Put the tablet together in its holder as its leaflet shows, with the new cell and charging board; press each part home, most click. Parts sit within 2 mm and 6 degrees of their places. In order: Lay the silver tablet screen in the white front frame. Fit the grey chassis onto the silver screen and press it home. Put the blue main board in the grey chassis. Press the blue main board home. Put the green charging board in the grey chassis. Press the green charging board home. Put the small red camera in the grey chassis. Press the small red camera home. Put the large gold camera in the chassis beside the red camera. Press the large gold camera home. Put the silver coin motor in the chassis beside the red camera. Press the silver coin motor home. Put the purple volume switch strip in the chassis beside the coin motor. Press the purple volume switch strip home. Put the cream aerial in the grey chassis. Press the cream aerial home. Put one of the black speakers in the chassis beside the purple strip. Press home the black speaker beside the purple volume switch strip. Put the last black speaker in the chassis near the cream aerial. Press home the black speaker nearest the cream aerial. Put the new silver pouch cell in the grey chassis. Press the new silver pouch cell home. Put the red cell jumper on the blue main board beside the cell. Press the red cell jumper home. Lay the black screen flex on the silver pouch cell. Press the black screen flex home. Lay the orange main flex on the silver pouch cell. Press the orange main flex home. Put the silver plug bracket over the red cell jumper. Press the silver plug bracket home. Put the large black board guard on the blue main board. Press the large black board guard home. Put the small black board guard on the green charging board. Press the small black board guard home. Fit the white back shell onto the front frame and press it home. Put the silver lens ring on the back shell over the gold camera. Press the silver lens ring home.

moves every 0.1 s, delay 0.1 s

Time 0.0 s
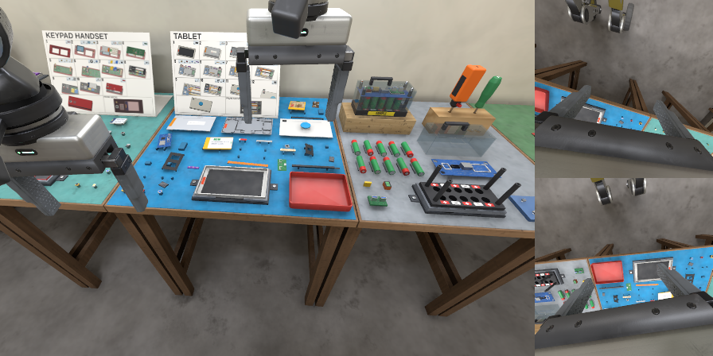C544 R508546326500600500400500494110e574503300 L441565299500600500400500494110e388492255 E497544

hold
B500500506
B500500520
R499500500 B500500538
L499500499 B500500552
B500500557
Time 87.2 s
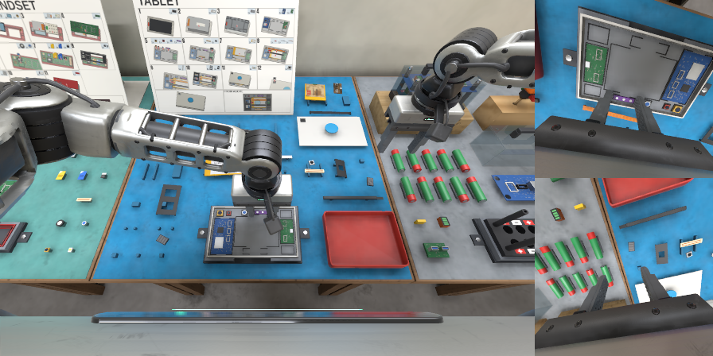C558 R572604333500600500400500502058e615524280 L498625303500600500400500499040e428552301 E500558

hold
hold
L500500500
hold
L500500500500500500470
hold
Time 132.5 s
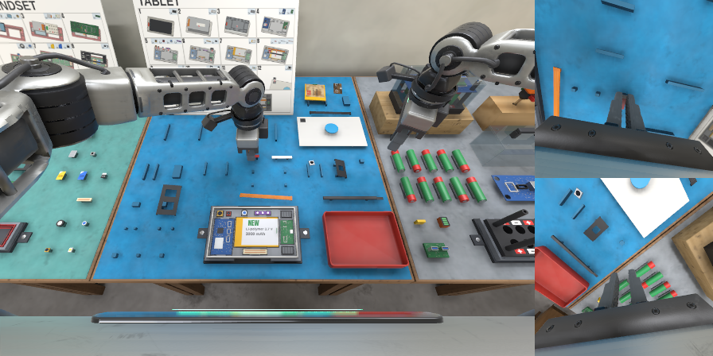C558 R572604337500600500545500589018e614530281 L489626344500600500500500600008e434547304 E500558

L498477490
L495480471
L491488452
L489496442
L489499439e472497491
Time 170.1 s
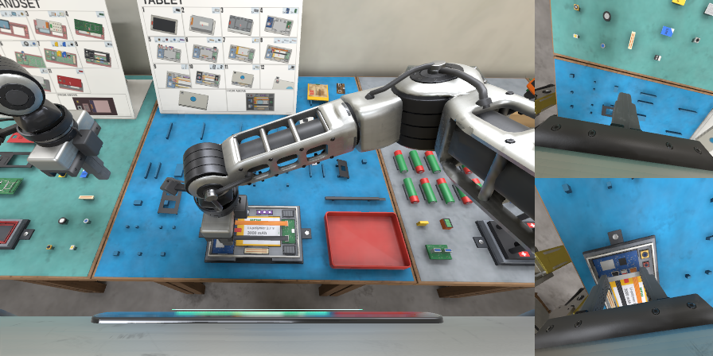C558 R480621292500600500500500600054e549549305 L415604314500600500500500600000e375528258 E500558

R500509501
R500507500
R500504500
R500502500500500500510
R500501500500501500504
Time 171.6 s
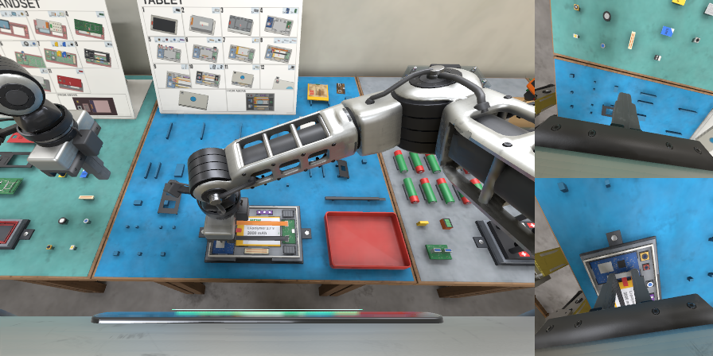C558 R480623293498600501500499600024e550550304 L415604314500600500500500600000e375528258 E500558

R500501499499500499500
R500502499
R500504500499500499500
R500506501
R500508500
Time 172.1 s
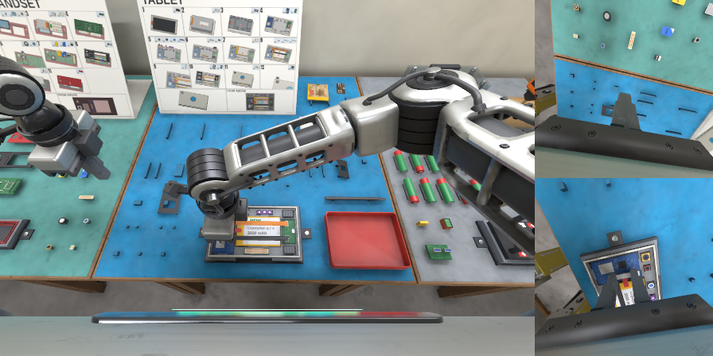C558 R480624293500600500501500600024e549551304 L415604314500600500500500600000e375528258 E500558

R500511500
R500512500
hold
R500509500
R500504500
R500502500
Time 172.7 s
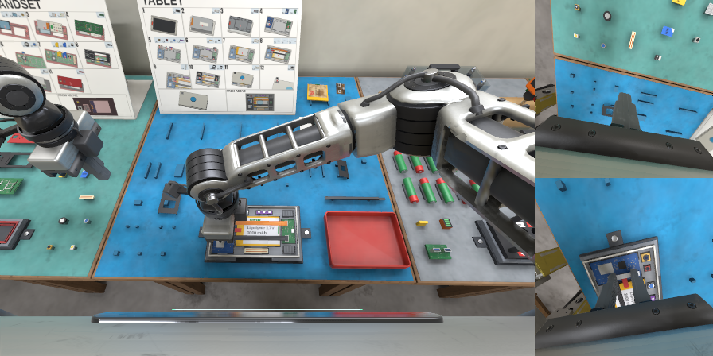C558 R480624293500600500500500600024e548551304 L415604314500600500500500600000e374528258 E500558

R500502500500500500500
hold
hold
hold
R500498500 L504502500500493501500
R501494500 L509504500500486501540
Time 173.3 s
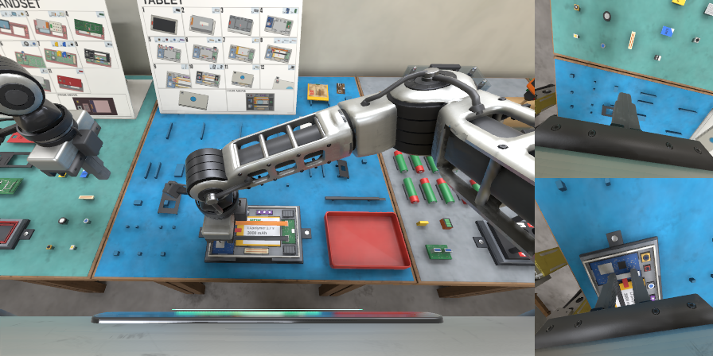C558 R480624293500600500500500600024e549551304 L416604314499600500496500600000e375528258 E500558

R503485502 L514507499500478502540
R509478504500500500538 L518509499501472503540
R525479512 L520509499501469503513
R542484519 L520509499501467503500
R551489523500501500500 L521510499502467503500e511504520
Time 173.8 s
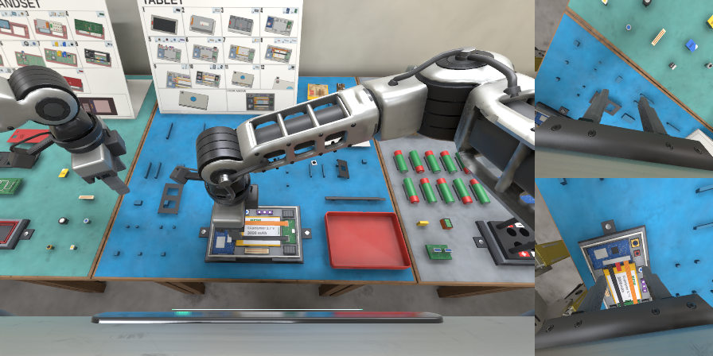C558 R490615297500600500500500600062e560544306 L425609314494600500448497585052e378531266 E500558

R553492524 L521510499503467504500e512504521
R554494524 L520509499503467504500e512505520
R555494524 L520509499503467503500
R554494524 L520509499504467503500
R554494524 L520510499504468503500
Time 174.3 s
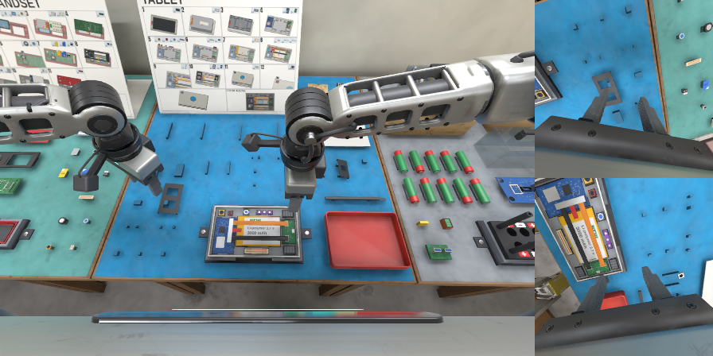C558 R519611311500600500501500600062e588537300 L436614313487599500409488540052e385534277 E500558

R554494523 L518509499504472502500
R554494524500501499500 L514507499503476502500
R554494524 L510505500502482502500
R554494524e526489478 L507503500502489501500
R554493524 L503501499501495500500
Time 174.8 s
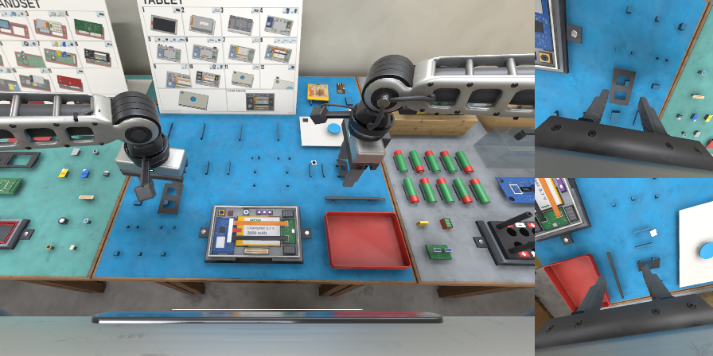C558 R549608323500600500502500600062e608532287 L443617313484599500401484501052e391539283 E500558

R552493524501501500500 L501500499500498500500
R547495521
R539496517
R528497513
R518497508
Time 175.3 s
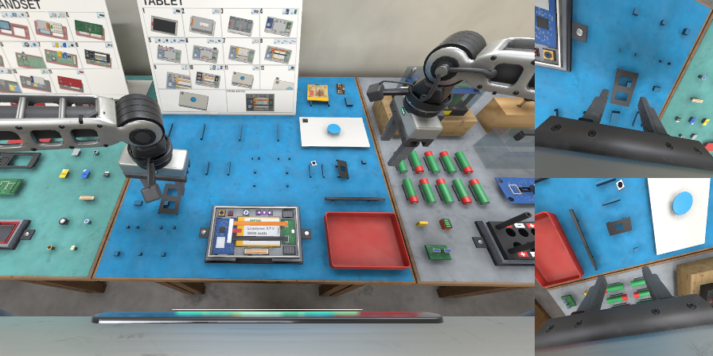C558 R571605334500600500503500600062e615531280 L443618313484599499401484499052e391539283 E500558

R509499504
hold
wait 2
R500500500
L500502500
L499510501
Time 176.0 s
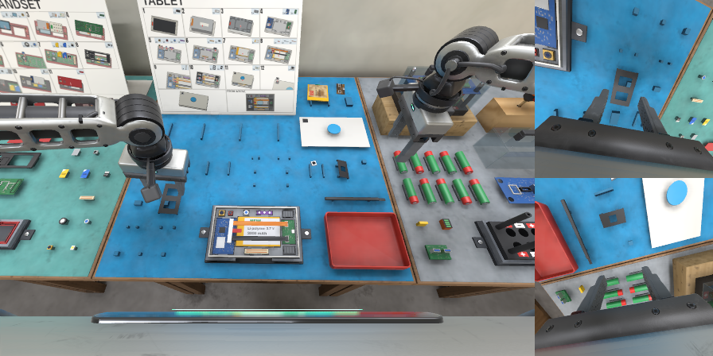C558 R574605335500600500503500600062e615530279 L443618313484599499401484500052e391539283 E500558

L498517501500500501500
L497520501
L498518500
L498513500
L499508500
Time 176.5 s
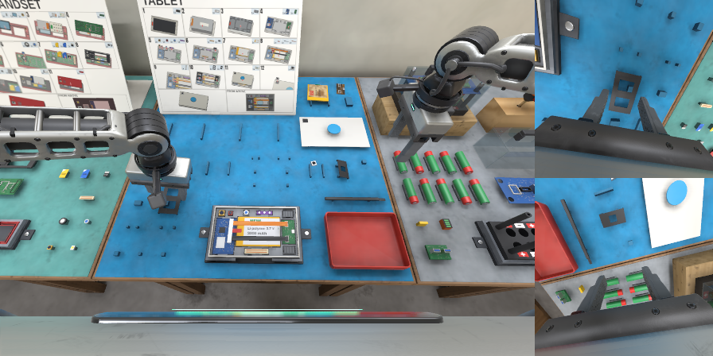C558 R574605335500600501503499600062e615530279 L442626313483598499402483500052e393543284 E500558

L499504500
L499502500
hold
hold
L500500500500500500488
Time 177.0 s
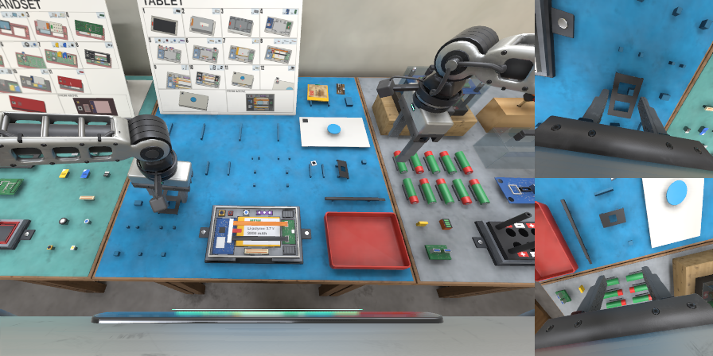C558 R574605335500600501503499600062e615530279 L442628313483598499402483500052e393544283 E500558

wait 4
L500500500500500500496
hold
hold
L500497500
L501492499
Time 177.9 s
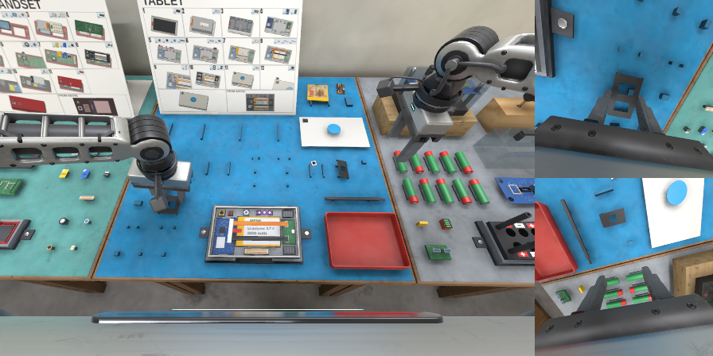C558 R574605335500600501503499600062e615530279 L442628313483598499402483500043e393544283 E500558

L503483498e496490500
L508476494500500499500e497488501
L525479483500500496500e502494504
L542487472500500494500e510503509
L552494466500501493500e517510514
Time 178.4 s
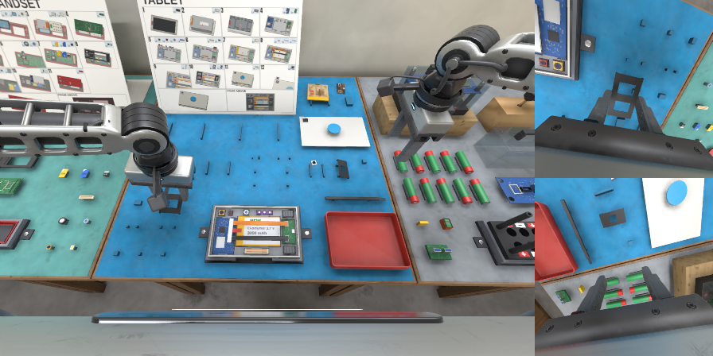C558 R574604335500600501503499600062e615530279 L452618306488599500401488500043e394540285 E500558

L553498464500501492500e522514515
L548501467500501493500e522516514
L540503472499501494500e523516512
L527507482499500496500e516514507
L514509491500500497500e509508503
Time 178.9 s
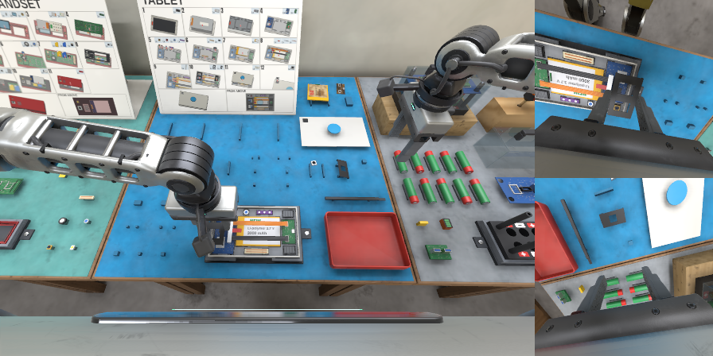C558 R574605335500600500503500600062e615530279 L475619291499600500400499501043e405548292 E500558

L505508496e503505500
L502504499
hold
hold
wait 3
L500504500500500502500
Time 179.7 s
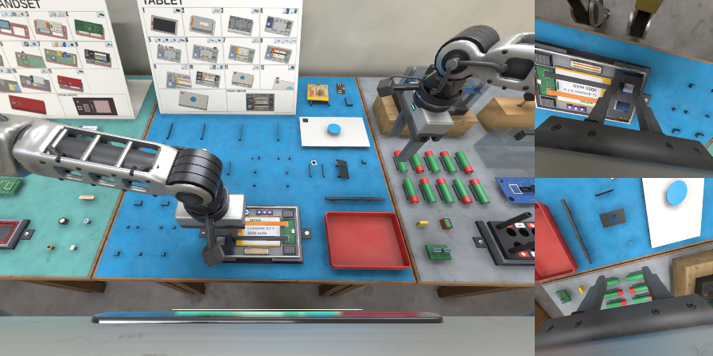C558 R574605335500600501503499600062e615530279 L477621290500600500400500501043e406550292 E500558

L501508500500500503500
L501508500
L500506500
L500504500
L500502500500500500510
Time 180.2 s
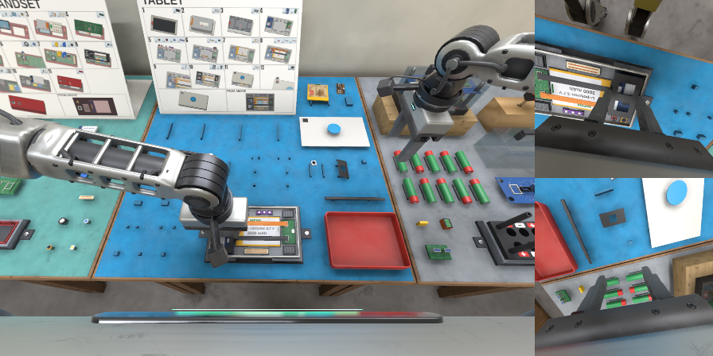C558 R574604335500600501503499600062e615530279 L477624290497600500400497501043e408552293 E500558

L500501500500500500505
hold
L500498500
L500496500
L500496500
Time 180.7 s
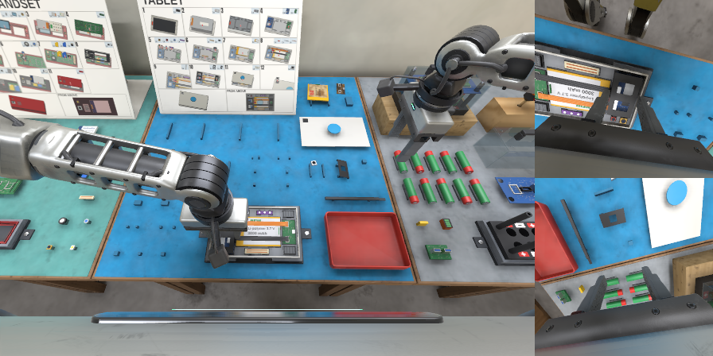C558 R574605335500600501503499600062e615530279 L477624290497600500400497501048e408551293 E500558

hold
hold
hold
L500500500500500500474
hold
hold
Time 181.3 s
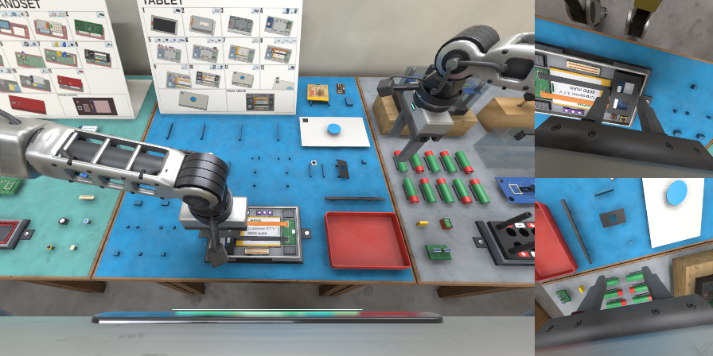C558 R574605335500600501503499600062e615530279 L477623290497600500400497501030e408551293 E500558

hold
L500501500500500499500
L500503500500500498500
L500505500500500498500
L500507500
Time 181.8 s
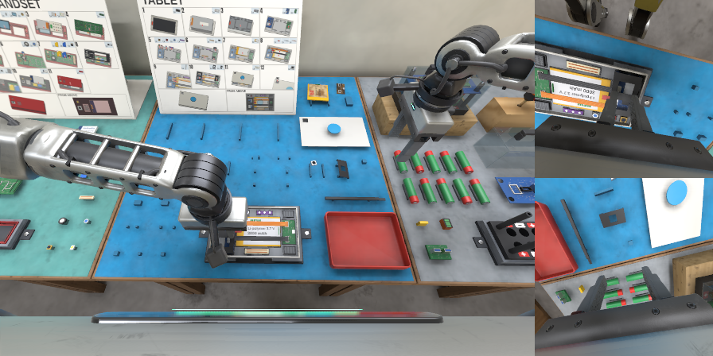C558 R574604335500600501503499600062e615530279 L477624290499600500400499501022e407552292 E500558

L500510500
L500514500
L500515500
hold
L500511500
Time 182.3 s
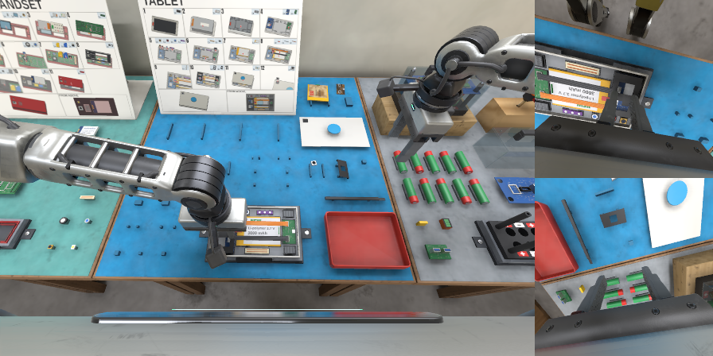C558 R574605335500600501503499600062e615530280 L477625290500600501400500501022e407552292 E500558

L500505500
L500502500
L500501500
hold
hold
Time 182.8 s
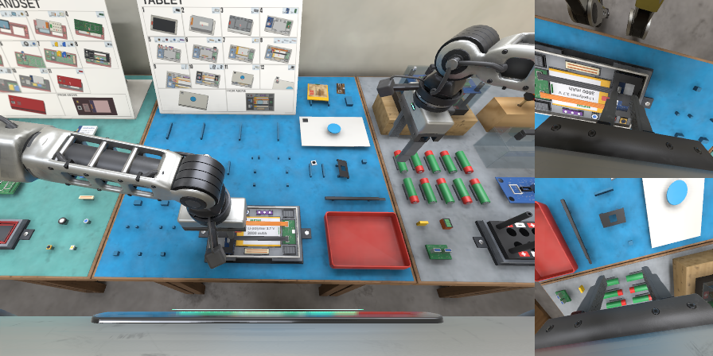C558 R574604335500600501503499600062e615530279 L477624290500600500400500501022e407552292 E500558

hold
R487509501500500506500 L500498500
R472518501500500512500 L500493500500499500500
R462525501500500517500 L497484502500497500500
R458527502500500519500e492516507 L491477504500493500538e488484499
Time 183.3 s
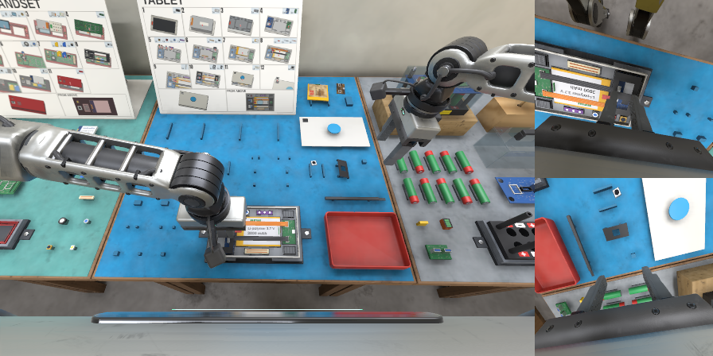C558 R564611335485599500503500600062e614535280 L476621290500600500400500499022e406550292 E500558

R466521502500500515500 L476478508500483500500
R478513501500500510500 L462483514500473500500
R489507500 L454488516500468500500
R495503500501500502500 L452491517500466500500
L452492517500466500500
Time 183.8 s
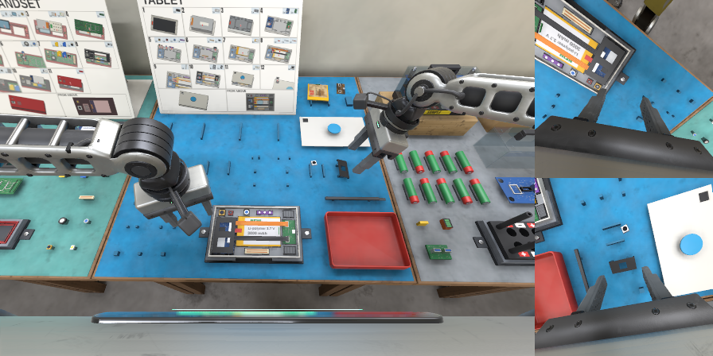C558 R553618336469595500503501600062e611539283 L457612297500600500412500453060e388542279 E500558

L453492518500466500500
L453492518500466500500e478484469
L453492517500467500500
L453492517500467500500
L453492517500467501500
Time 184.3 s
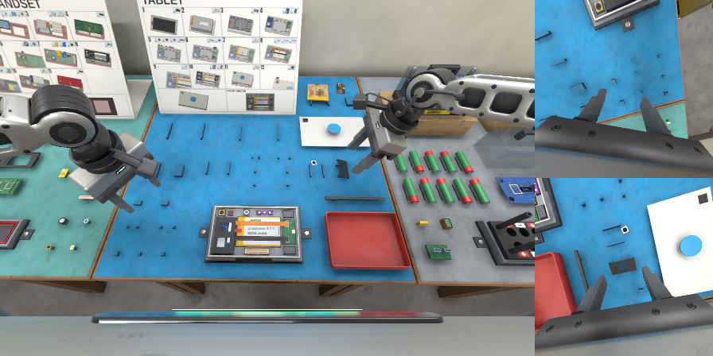C558 R553618336468595501503500600062e611539282 L431607306501600500457500410060e376535261 E500558

L458493515500470501500
L464494513500475500500
L474496510500482500500
L483498506500488501500
L492499503500494501500
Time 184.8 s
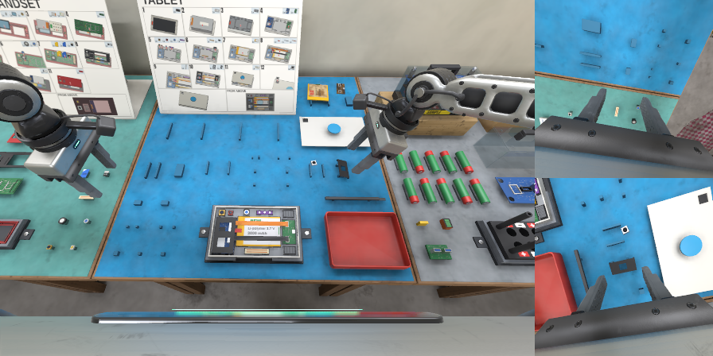C558 R553618336468595501503500600062e611539282 L414605312500600500498500400060e374532255 E500558

hold
hold
hold
R496509499
R493517499499500501500
R493519499
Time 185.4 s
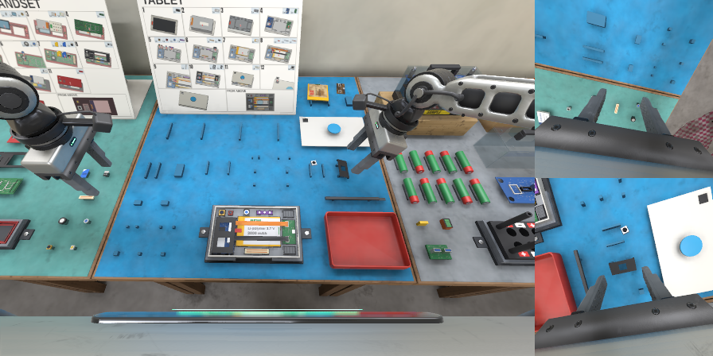C558 R552620335468595500503501600062e610541283 L413604312500600500500500400060e374532254 E500558

R494516500
R496512500
R498508500
R499505500
R499502500
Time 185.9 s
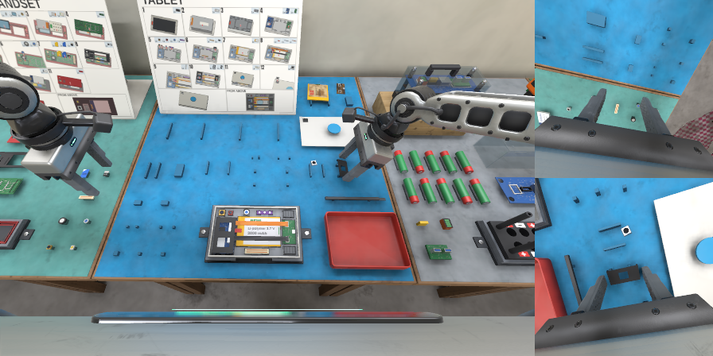C558 R549627335468595500503501600062e608544285 L413604312500600500499500400060e374532254 E500558

hold
R500500500500500500488
R500500500
hold
hold
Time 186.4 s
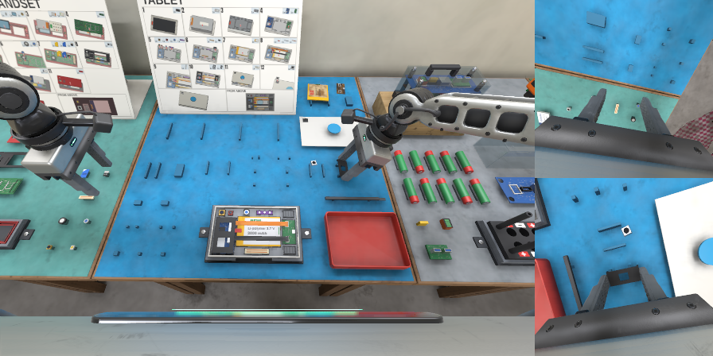C558 R549627335468595500503501600053e608544285 L413604312500600500499500400060e374532254 E500558

hold
R500500500500500500495
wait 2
R500497500
R500492500
R499484499
R495479495500500499500
R484480483500499496500
